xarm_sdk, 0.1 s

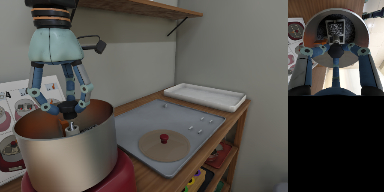R 473 87 261, 0 1 -100, -71 70 0, 36, tips 0 -27 146, 23 13 146, -22 13 146. Base. Camera 166 258 385, 52 -79 -33, -84 -54 -2
arm.set_servo_cartesian([472.5, 86.7, 261.1, 179.9, 0.5, -134.7])
arm.set_gripper_position(215)
arm.move_thumb(0.0, -26.5, 146.2)
arm.move_index(22.9, 12.8, 146.0)
arm.move_middle(-21.7, 12.5, 146.1)
base.move(0.0, 0.0, 0.0)

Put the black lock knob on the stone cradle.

arm.set_servo_cartesian([472.1, 86.8, 260.2, 180.1, 0.6, -134.4])
arm.set_gripper_position(125)
arm.move_thumb(0.0, -16.0, 142.3)
arm.move_index(9.5, 4.7, 140.3)
arm.move_middle(-7.6, 4.4, 139.7)
base.move(0.1, -0.1, 0.0)
